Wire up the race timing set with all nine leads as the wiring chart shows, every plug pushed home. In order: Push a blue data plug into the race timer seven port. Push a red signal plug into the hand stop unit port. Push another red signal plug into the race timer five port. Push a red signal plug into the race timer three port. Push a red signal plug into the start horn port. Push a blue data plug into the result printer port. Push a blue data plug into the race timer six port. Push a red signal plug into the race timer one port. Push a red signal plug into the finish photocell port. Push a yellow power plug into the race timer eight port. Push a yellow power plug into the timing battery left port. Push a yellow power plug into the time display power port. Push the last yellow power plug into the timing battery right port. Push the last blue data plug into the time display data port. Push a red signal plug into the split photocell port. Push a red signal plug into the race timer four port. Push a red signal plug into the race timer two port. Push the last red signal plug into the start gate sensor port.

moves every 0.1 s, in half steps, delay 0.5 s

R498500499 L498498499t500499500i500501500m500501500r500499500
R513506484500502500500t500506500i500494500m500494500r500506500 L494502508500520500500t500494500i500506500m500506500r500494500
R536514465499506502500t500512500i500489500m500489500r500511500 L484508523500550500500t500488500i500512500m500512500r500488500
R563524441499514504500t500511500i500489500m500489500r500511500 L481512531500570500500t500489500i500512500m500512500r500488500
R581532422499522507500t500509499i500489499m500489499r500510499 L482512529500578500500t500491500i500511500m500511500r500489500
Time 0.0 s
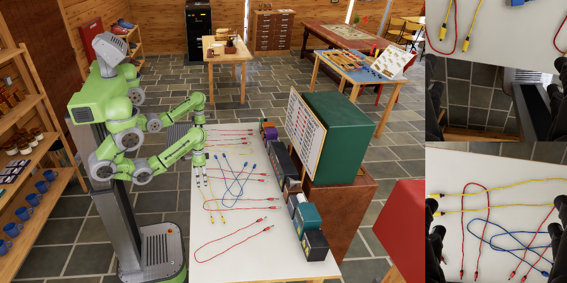C535 R474732504500600500481500598126t518426647i518574647m482574647r482426647e409693469 L472732605500600500519500402126t518574647i518426647m482426647r482574647e405691573

R586534415499524507500t500506500i500489500m500489500r500511500 L486510524500580500500t500494500i500511500m500511500r500489500e496510505
R581532422499520504500t500505500i500489500m500489500r500511500 L485508522500580500500t500495500i500511500m500511500r500489500e493502502
R565524435499516502500t500505500i500488500m500488500r500512500e537506499 L485506519500580500500t500495500i500511500m500511500r500489500e495502503
R549518449499510502500t500507500i500489500m500489500r500511500 L483506517500580500500t500493500i500511500m500511500r500489500e496502502
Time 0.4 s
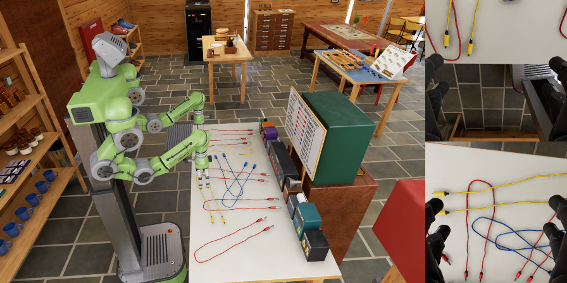C535 R479734499499600500484500599115t518435647i518565647m482565647r482435647e411694470 L470733608500600500496500400114t518565647i518435647m482435647r482565647e405692573

R531510468500506500500t500508500i500489500m500489500r500511500e525494497 L485506519501580498500t500492500i500511500m500511500r500489500e499504504
Rt500508500i500488500m500488500r500512500 L485508519500580500500t500491500i500512500m500512500r500488500e499504504
Rt500509500i500488500m500488500r500512500e500498500 L488506518500580500500t500491500i500512500m500512500r500488500e502508507
R497498500t500509500i500488500m500488500r500512500 L488506518500580500500t500491500i500512500m500512500r500488500e501506506
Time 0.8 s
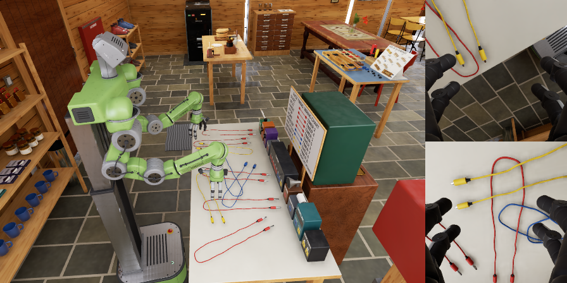C535 R496741483493600500499500600094t518443647i518552647m482552647r482447647e424695471 L467736613500600500442500418093t518557647i518448647m482448647r482552647e404694574

Rt500509500i500488500m500488500r500512500e500498500 L488508518502580501500t500492500i500512500m500512500r500488500e501508506
Rt500510500i500489500m500489500r500511500 L488506518502580501500t500490500i500511500m500511500r500489500e499504504
Rt500512500i500494500m500494500r500506500 L488506518500582500500t500488500i500506500m500506500r500494500
Rt500512500i500496500m500496500r500504500 L488506518500582500500t500488500i500504500m500504500r500496500
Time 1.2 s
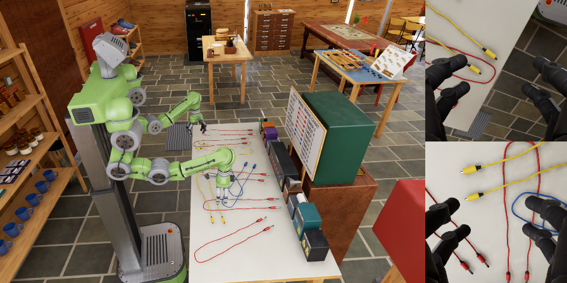C535 R502743478493600501503499600071t518452647i518539647m482539647r482461647e431694470 L465737617500600499407500463070t518547647i518461647m482461647r482539647e403695575

Rt500502499i500497499m500497499r500503499 L487508520501580498500t500498499i500504499m500504499r500496499e499510504
Rt500511497i500482494m500482494r500519494 L487508520501580498500t500489497i500519494m500519494r500481494
Rt500503500i500499500m500499500r500501500 L484508520500580500500t500496500i500500499m500500499r500500499
Rt500503501i500503501m500503501r500497501 L484508523500580500500t500491498i500509497m500509497r500491497e501510508
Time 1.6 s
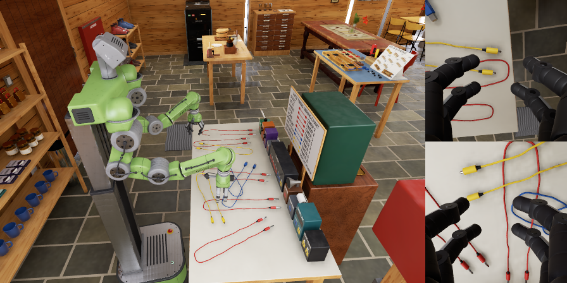C535 R502743478493600501503500600046t518464647i518525647m482525647r482474647e430694470 L462739621500600500402500520045t518536647i518475647m482475647r482525647e403697576

Rt500500502 L481510526500578500500t500500502i500491503m500491503r500509503
L482510529501574498500t500501501
L484508523503554500500e499508507
L491504511502526501500
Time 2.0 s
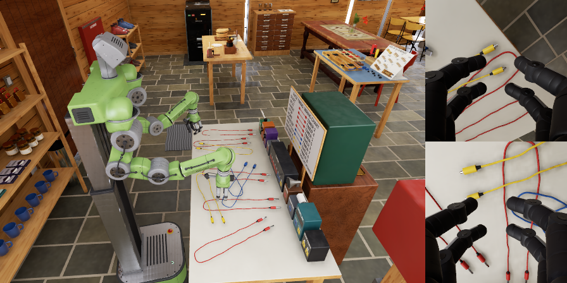C535 R502743478493600501503500600022t518477645i518514644m482514644r482486644e430693470 L460741626500600500434500575021t518523645i518486644m482486644r482514644e403700578

hold
Li500499500m500499500r500501500
hold
hold
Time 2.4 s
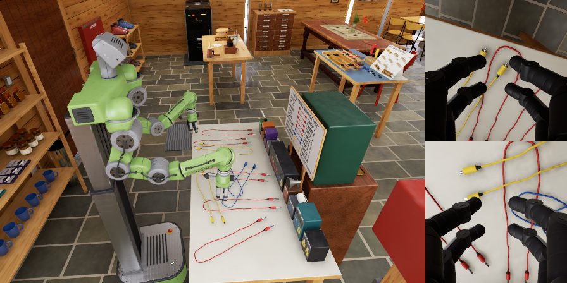C535 R502743478493600501503500600030t518477647i518522646m482522646r482478646e430693470 L457743631500600500475501597027t518523647i518479646m482479646r482521646e403702580

hold
R496498499 L497496497
Re507522501
hold
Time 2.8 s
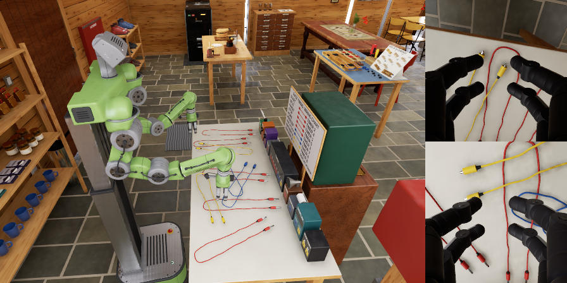C535 R502743478493600501503500600030t518477647i518522646m482522646r482477646e430693470 L456743632500600500481500598030t518523647i518478647m482477647r482522647e403701580

hold
Re506516502 Le502498501
B502502499
B507507498
B514515496
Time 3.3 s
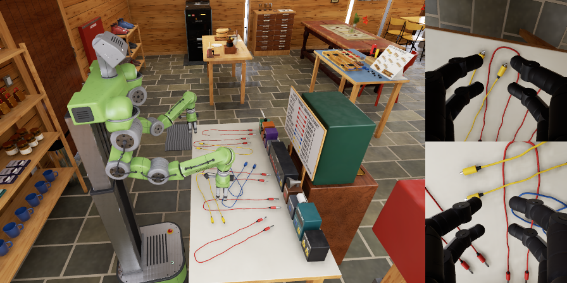C535 R501743478493600500503500600030t518477647i518522646m482522646r482477646e430694470 L456743632500600500481500598030t518523647i518477647m482477647r482523647e403701580

B522523493
B529530490
B535536489
B540541488
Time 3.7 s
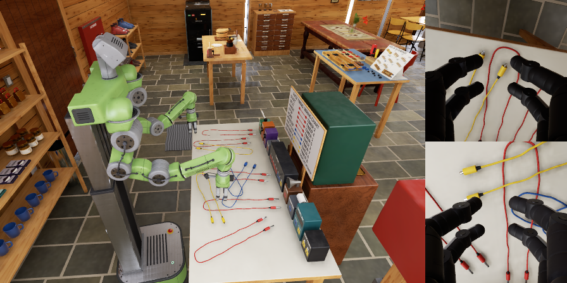C535 R502743478493600501504500600030t518477647i518522646m482522646r482477646e431696470 L456743632500600500481500598030t518523647i518477647m482477647r482523647e403701580

B545545486
B547548485
B549549484
B549550484
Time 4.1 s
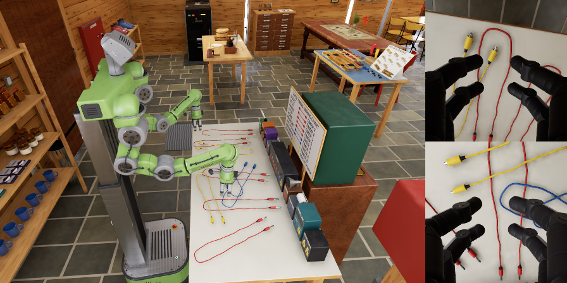C535 R508743487493600501506499600030t518477647i518522646m482522646r482477646e436696479 L466743642500600500484500599030t518523647i518477647m482477647r482523647e411701589

B549550485
B547548486
L496498499 B545545486
B541542487
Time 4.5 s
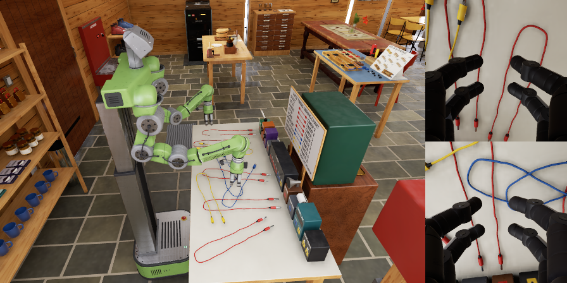C535 R523743504493600501510500600030t518477647i518522646m482522646r482477646e449696498 L487743660500600500488500599030t518523647i518477647m482477647r482523647e429701609

R497500495500500500500 B536537488
B529530490
B523524492
R495498493 B516517495
